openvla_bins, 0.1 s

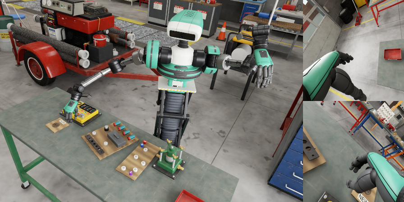R -541 128 1554, -8 83 55, -42 47 -78, 27, tips 15 26 125, 24 68 126, 6 68 125, -10 41 66, -22 39 59. L 479 -103 1054, -8 83 55, -7 -56 83, 96, tips 15 12 123, 21 -106 124, 4 -106 125, -13 -107 122, -28 -104 102. Base. Camera 1103, 7 -83 -55

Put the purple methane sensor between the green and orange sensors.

129 128 127 128 128 128 72 128 128 128 128 128 128 128 127 128 128 128 128 128 128 128 128 128 128 128 128 128 255 128 128 128 128 128 128 128 128 128 128 128 128 128 128 128 128 128 128
